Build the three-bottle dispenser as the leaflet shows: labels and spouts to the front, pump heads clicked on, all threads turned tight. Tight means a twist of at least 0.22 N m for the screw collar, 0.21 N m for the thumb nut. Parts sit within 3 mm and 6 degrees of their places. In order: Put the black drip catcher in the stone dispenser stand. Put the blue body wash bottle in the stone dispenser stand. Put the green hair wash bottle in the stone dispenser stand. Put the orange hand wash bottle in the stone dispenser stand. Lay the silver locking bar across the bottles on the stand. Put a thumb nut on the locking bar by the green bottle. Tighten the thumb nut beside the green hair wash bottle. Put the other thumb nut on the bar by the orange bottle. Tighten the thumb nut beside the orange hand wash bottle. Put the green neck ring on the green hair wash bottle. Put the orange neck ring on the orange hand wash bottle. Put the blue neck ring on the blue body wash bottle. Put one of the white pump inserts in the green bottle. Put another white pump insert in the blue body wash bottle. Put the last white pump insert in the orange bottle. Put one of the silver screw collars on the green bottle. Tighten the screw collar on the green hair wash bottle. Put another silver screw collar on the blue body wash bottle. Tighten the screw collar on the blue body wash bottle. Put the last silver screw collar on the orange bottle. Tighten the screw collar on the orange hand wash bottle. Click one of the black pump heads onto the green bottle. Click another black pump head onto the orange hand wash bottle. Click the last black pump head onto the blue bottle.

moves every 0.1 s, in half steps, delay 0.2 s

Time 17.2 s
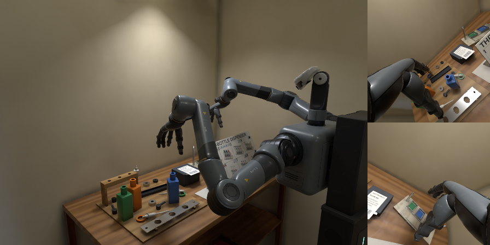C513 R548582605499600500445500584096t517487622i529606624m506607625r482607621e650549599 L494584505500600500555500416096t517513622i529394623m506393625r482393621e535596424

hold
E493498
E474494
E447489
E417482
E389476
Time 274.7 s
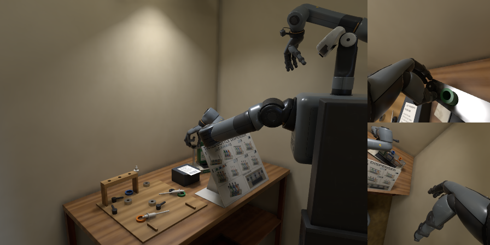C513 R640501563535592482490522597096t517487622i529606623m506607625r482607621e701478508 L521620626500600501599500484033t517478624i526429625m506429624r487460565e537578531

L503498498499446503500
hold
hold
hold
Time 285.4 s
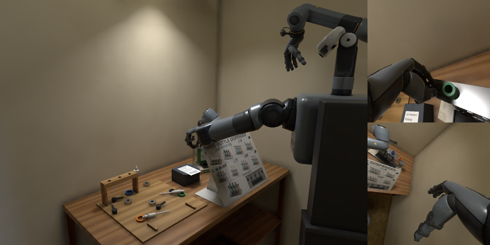C513 R641501563535592482490522597096t517487622i529606623m506607625r482607621e701478508 L521620625500600500590500457019t521471623i525434624m506436624r487459559e531575524

L499500503500532500500
L499500503500524500500
hold
Lt496468486r500499500
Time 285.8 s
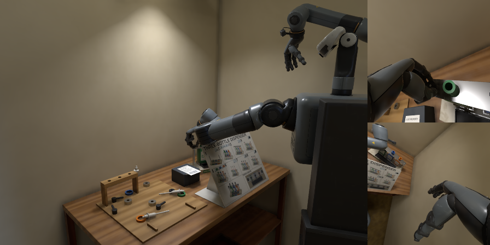C513 R640501563535592482490522597096t517487622i529606623m506607625r482607621e701478508 L521620625500600500584500446019t521471623i525434624m506436624r487458557e530574521

hold
L499500503500506500500
L499500503500520500500t495468486
L499500503500534500500
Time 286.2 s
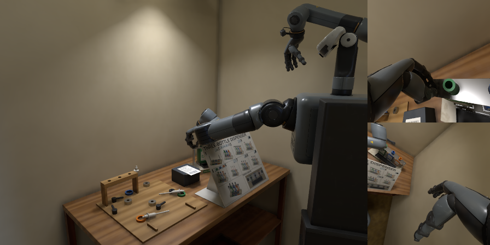C513 R641501563535592482490522597096t517487622i529606623m506607625r482607621e701478508 L521620625500600500583500444019t521471623i525434624m506436624r486457557e529574521

L499500503501526502500
hold
hold
hold
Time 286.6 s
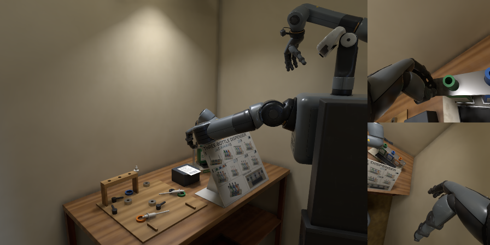C513 R640501562535592482490522597096t517487622i529606623m506607625r482607621e701478508 L521620625499600500573500432019t519471623i525433624m506437624r486457557e528572518

L500500504499520498500t504470487i499517494m500512494
L500500504499534498500e488482482
L500498504500526500500t505470487m500512495
hold
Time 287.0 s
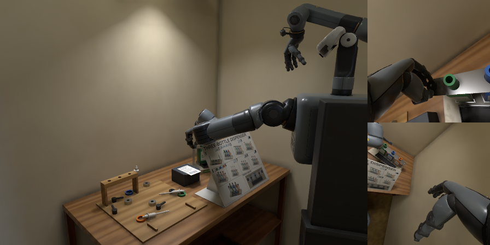C513 R640501563535592482490522597096t517487622i529606623m506607625r482607621e701478508 L521620625500600500569500427017t512469622i525433624m506438623r486457557e527572516

hold
hold
L503500505t502484495i499509498m500505498
L503500505502502499500t501500500i500501500m500501500
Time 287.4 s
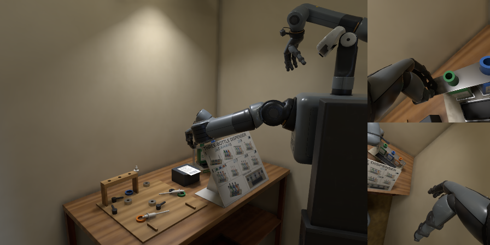C513 R640501562535592483490522597096t517487622i529606623m506607625r482607621e701478508 L521620624499600500561500421017t514470622i525433624m506439623r486457557e526570515

Lt500501500i500499500m500499500
L503500505500498500500t499501500i500498500m500498500
L505500504500478500500t499500500i500498500m500497500
L504500502500458500500t500501500i500497500m500497500
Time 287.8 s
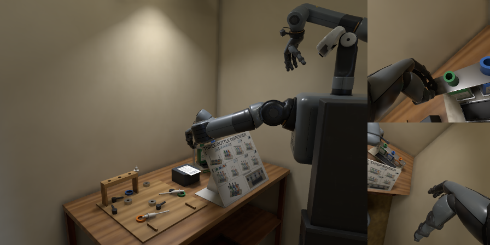C513 R640501563535592482490522597096t517487622i529606623m506607625r482607621e701478508 L521620625500600500561500421021t515473623i525432624m506439624r486457557e526570515

L504500502500448500500t502504500i500496500m500492500r500502504
L502500503500446500500t503505500i500498500m500492500r500501505
L500500500501444502500t503504500i500500501r500501505
R500500500 L499500498501444502500t502501501m500498501r500501505e527514542
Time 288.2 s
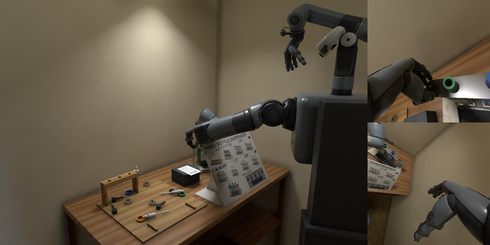C513 R641501563535592482490522597096t517487622i529606623m506607625r482607621e701478508 L521620625500600500579500439027t514475623i526429624m506434624r486457558e529573520

L499500498500444500500i500501500m500500501r500501504
L502500499500444500500r500501503
L503502501500446500500m500501500
L503500501498450501500r500500501
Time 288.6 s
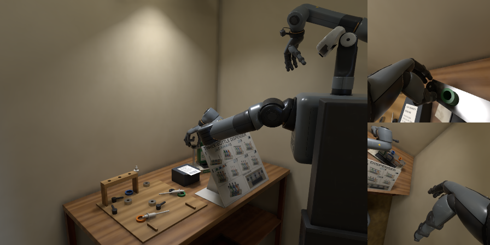C513 R640501563535592482490522597096t517487622i529606623m506607625r482607621e701478508 L521620626500600501597500477034t517478624i526429625m506428625r487459565e535576529

L504500500498470501500r500500501
hold
hold
L499498498500500500500
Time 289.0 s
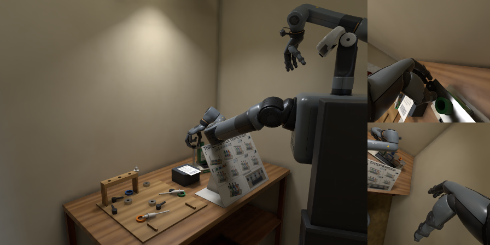C513 R640501563535592482490522597096t517487622i529606623m506607625r482607621e701478508 L521620626500600500599500511033t517478624i526429625m506429625r487460566e543579538

L500498500500506500500
L499500503500538500500
L498500501500566500500e449484443
L501500497500550500500
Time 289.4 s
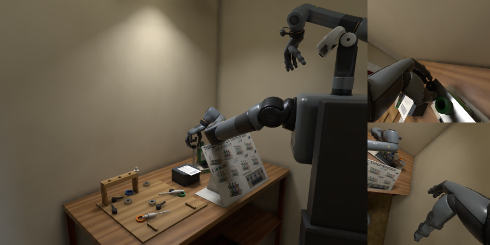C513 R640501563535592482490522597096t517487622i529606623m506607625r482607621e701478508 L521620625500600500599500510033t517478624i526429625m506429625r487460567e542579537

L501498497500520500500
hold
hold
hold
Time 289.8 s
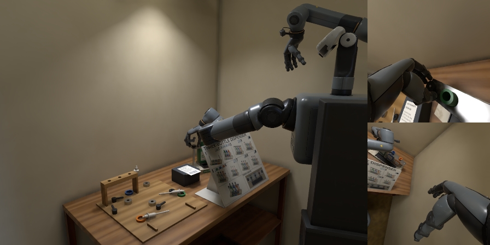C513 R640501562535592482490522597096t517487622i529606623m506607625r482607621e701478508 L521620625499600500597501478033t517478624i526429625m506429625r487460567e535576529

hold
Lt500494500i500505500m500505500
hold
Lt500494500i500505500m500505500
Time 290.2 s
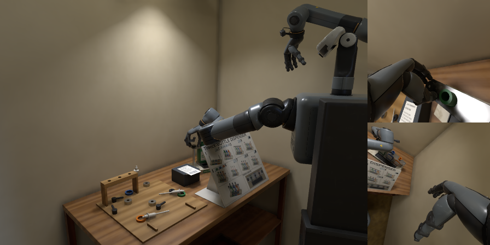C513 R641501563535592482490522597096t517487622i529606623m506607625r482607621e701478508 L521621626499600500597501477033t517478624i526429625m506429625r487460567e535576529

Lt500500499i500501500m500505500
Lm500505500
Lt501485496i499508498m500505498r500500499
Lt503474492i499513496m500509495r500500497
